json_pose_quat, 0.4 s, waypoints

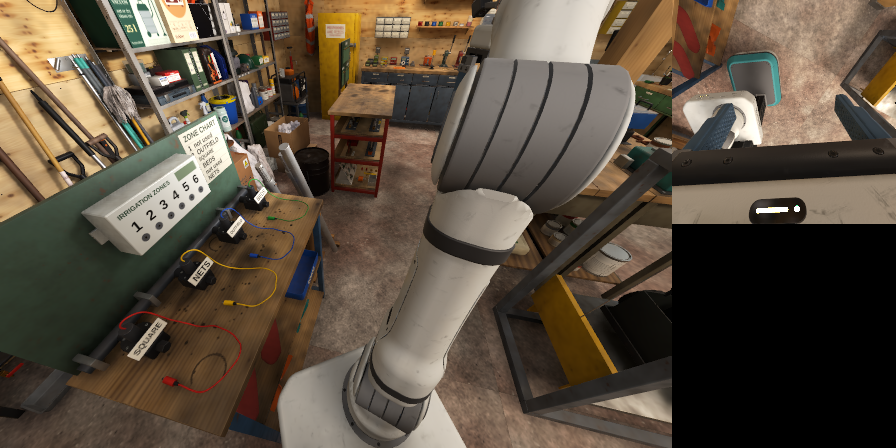R 355 -299 1393, 0 0 -100, 0 -100 0, 110. Base. Head -19 44. Camera 1 123 1531, 68 -24 -69, -33 -94 0
{"arm": {"position": [0.355, -0.299, 1.393], "rotation": [0.000, 1.000, 0.000, 0.000], "gripper": 0.110}, "base": [0.000, 0.000, 0.000], "head": [-0.338, 0.762]}

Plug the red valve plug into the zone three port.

{"arm": {"position": [0.355, -0.299, 1.336]}, "base": [-0.002, 0.000, 0.000]}
